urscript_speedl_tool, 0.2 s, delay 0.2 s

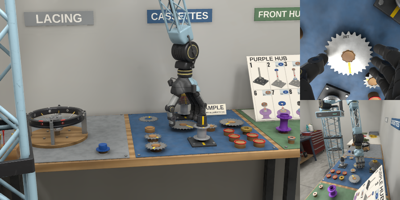R 134 447 1499, 0 100 0, 84 1 54, 98, tips 0 -62 176, 30 59 178, 0 59 178, -30 59 178. Base. Camera 489, 0 24 97, 100 2 0

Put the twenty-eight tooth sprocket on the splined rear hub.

speedl(in_tool([0.000, 0.000, 0.000, 0.00, 0.00, 0.00]), a=5)
rq_move(96)
set_thumb([0.000, 0.030, 0.000])
set_index([0.000, -0.022, 0.000])
set_middle([0.000, 0.000, 0.000])
set_ring([0.000, -0.022, 0.000])
set_base([0.000, 0.000, 0.00])
